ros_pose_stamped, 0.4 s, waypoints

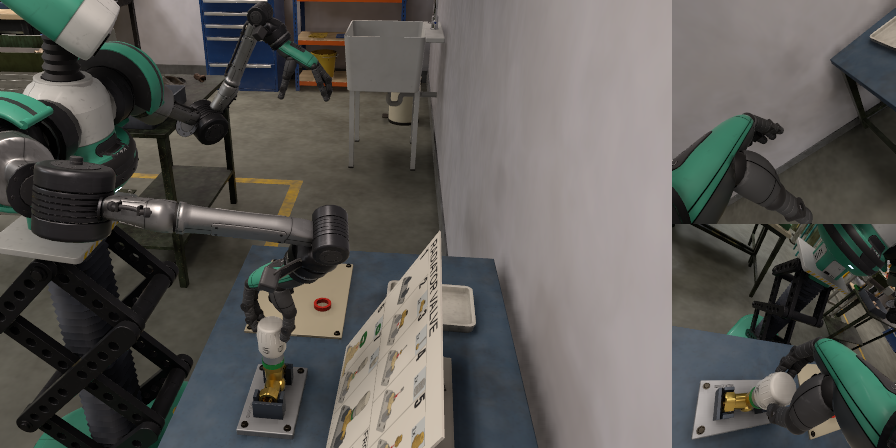R 484 -322 148, -1 -1 -100, -86 51 0, 36, tips 15 20 124, 24 71 126, 6 71 125, -10 42 56, -22 42 51. L 420 424 299, 0 0 -100, -100 0 0, 96, tips 15 12 123, 21 -106 124, 4 -106 125, -13 -107 122, -28 -104 102. Base. Camera 666 -1027 726, -10 87 -48, 99 11 0
right_pose: {position: {x: 0.4837, y: -0.3217, z: 0.1478}, orientation: {x: 0.495, y: -0.869, z: 0.002, w: 0.006}}
right_gripper: {position: 0.0363}
right_thumb: {thumb_x: 0.0150, thumb_y: 0.0197, thumb_z: 0.1240}
right_index: {index_x: 0.0240, index_y: 0.0712, index_z: 0.1256}
right_middle: {middle_x: 0.0063, middle_y: 0.0708, middle_z: 0.1251}
right_ring: {ring_x: -0.0099, ring_y: 0.0425, ring_z: 0.0559}
right_little: {little_x: -0.0221, little_y: 0.0420, little_z: 0.0507}
left_pose: {position: {x: 0.4198, y: 0.4236, z: 0.2987}, orientation: {x: 0.707, y: -0.707, z: 0.000, w: 0.000}}
left_gripper: {position: 0.0960}
left_thumb: {thumb_x: 0.0151, thumb_y: 0.0120, thumb_z: 0.1231}
left_index: {index_x: 0.0211, index_y: -0.1056, index_z: 0.1242}
left_middle: {middle_x: 0.0040, middle_y: -0.1062, middle_z: 0.1253}
left_ring: {ring_x: -0.0126, ring_y: -0.1069, ring_z: 0.1215}
left_little: {little_x: -0.0281, little_y: -0.1044, little_z: 0.1022}
base: {forward: 0.0000, left: 0.0000, turn_left: 0.000}

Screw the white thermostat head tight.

right_pose: {position: {x: 0.4836, y: -0.3232, z: 0.1453}, orientation: {x: 0.263, y: -0.965, z: 0.000, w: 0.002}}
right_gripper: {position: 0.0218}
right_thumb: {thumb_x: 0.0166, thumb_y: 0.0405, thumb_z: 0.1195}
right_index: {index_x: 0.0222, index_y: 0.0586, index_z: 0.1227}
right_middle: {middle_x: 0.0061, middle_y: 0.0614, middle_z: 0.1222}
right_ring: {ring_x: -0.0101, ring_y: 0.0418, ring_z: 0.0563}
right_little: {little_x: -0.0218, little_y: 0.0420, little_z: 0.0507}
left_pose: {position: {x: 0.4199, y: 0.4235, z: 0.2988}, orientation: {x: 0.707, y: -0.707, z: 0.000, w: 0.000}}
base: {forward: -0.0001, left: -0.0003, turn_left: 0.000}
